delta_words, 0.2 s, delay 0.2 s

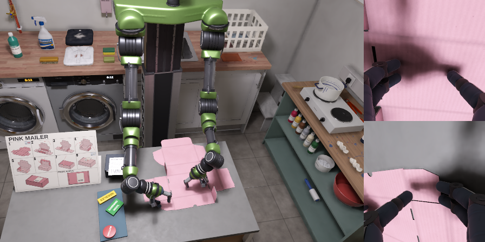R 32 1325 735, 45 89 2, -88 45 -13, 36, tips 0 -26 145, 12 26 147, -12 28 147. L 201 1334 855, 0 100 4, -97 1 -24, 69, tips 0 43 146, 12 -44 147, -12 -42 147. Base. Camera 1354, 7 70 71, 100 -9 0

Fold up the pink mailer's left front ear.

R right 19 up 38 away 4 tipaway 2 ccw 2 tipright 1 close 13t500500500i500500500m500494500 L right 1 down 11 away 2 tipaway 1 open 3t500504500i500501500m500500500 B500500500
